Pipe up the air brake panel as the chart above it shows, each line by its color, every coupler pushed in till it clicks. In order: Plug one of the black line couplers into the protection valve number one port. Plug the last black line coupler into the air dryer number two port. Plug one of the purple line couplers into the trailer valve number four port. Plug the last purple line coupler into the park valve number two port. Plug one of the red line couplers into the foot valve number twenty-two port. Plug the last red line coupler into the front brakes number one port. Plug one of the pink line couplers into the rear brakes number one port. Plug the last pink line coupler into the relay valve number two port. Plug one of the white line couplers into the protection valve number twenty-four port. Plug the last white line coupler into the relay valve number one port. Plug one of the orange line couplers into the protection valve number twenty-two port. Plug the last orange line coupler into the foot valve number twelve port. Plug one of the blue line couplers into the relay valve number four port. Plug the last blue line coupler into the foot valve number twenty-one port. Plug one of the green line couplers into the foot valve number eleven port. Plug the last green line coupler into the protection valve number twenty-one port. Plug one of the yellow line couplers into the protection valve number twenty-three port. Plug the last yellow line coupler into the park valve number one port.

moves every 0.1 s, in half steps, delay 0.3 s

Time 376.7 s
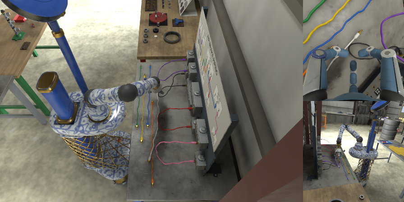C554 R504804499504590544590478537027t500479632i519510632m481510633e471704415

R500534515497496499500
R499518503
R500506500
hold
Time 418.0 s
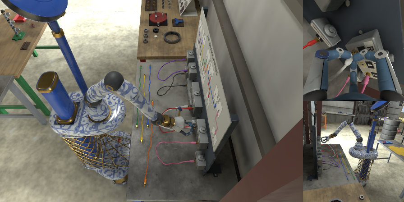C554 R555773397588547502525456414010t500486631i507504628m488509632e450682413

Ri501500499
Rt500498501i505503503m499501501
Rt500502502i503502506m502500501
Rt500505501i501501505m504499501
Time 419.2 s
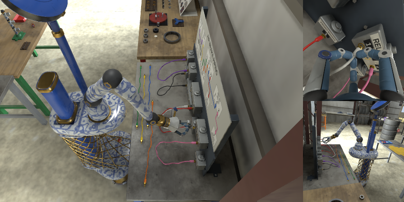C554 R550775397588547500524456413009t500490633i514508632m491506633e449681415

Rt500505497i494497497m506496495
Rt500504498i496498498m505497496
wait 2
R504500500
R504498500
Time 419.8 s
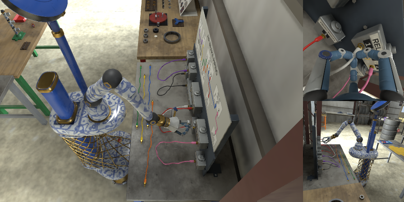C554 R550775397588547500524456413008t500490632i513508631m491506633e449681415

R506496499
R511494500
R515494500
R518498501
R520500502
R525500502
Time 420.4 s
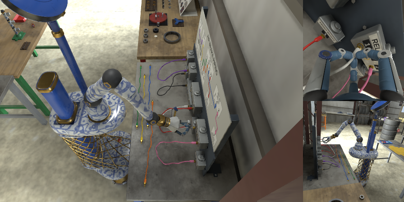C554 R551774397588547500524456413007t500490632i512507631m491506632e449681415

R527500501500500500500i497498499m506496497
R524500500t500505498i496498498m507496496
R524500500i495498498m508495496
R520500502t500507497i495498498m509495495
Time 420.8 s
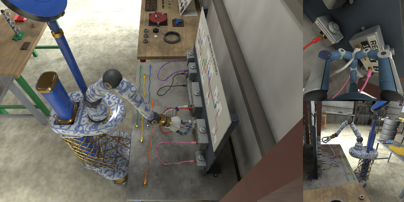C554 R553774396588547500524456413008t500490632i512507630m490505632e450682415

R510502502m510495495
R499502503t500508496i494497497m511495494
R496502502
Rt500508495i492496495m512493492
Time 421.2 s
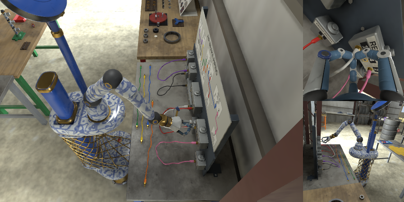C554 R553774396588547500524456413008t500489632i511506630m490505632e450682415

Rt500507496i494496496m510494494
Rt500505497i496498498m508496496
hold
Rt500501498i501501501m504498497
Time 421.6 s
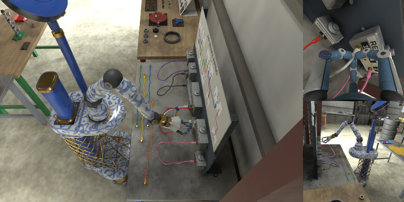C554 R553774397588547500524456413007t500490633i511507631m490505632e449681415

Rt500494499i506503503m497502499
Rt500489500i509505504m492505500
Rt500489500i509505504m491505501
Rt500494500m493504501
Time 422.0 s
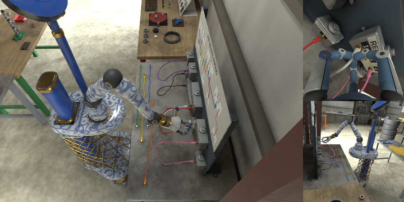C554 R553774397588547500524456413007t500488632i510506629m490506632e449681415

R500500500t500498500m497502500
hold
R497498499
R485490500
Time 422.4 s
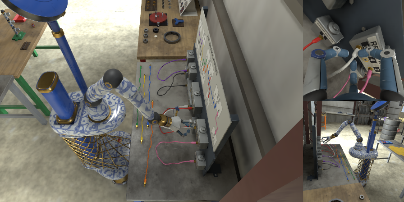C554 R553774397588547500524456413027t500478632i519511633m481511632e450682415

R470480500
R458470499
R452466501
R445472515500490504500
R441482534500478509500
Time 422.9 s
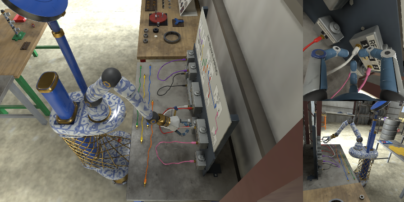C554 R548771397588547500524456413027t500478633i519511633m481511632e444678417

R443504555498466516500
R449526573498458520500
R453536582496452521500
R453536584494450520500
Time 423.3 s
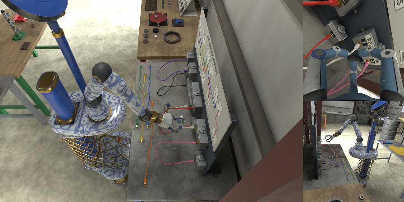C554 R536766402586551509534456417027t500478633i519511633m481511632e434672419

R453536584492450521500
R454538585489450520500
R454538585488450518500
R454538585488450518500
